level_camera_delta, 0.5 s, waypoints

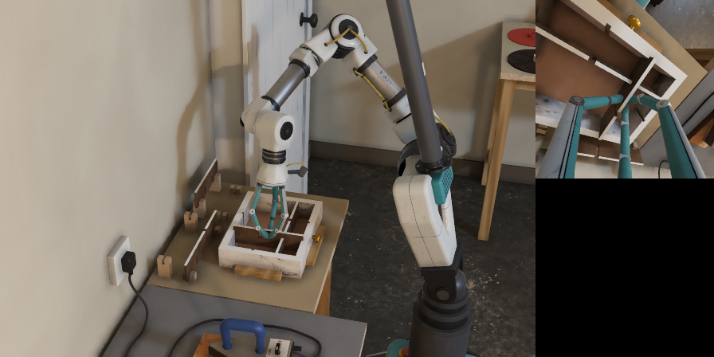R -2 1230 1675, -6 98 -21, -22 -21 -95, 0, tips 0 -9 197, 2 3 199, -4 3 199. Camera 2112, 0 53 85, 100 0 0

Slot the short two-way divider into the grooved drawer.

R500515500501501500523t500509497i486492494m513492494
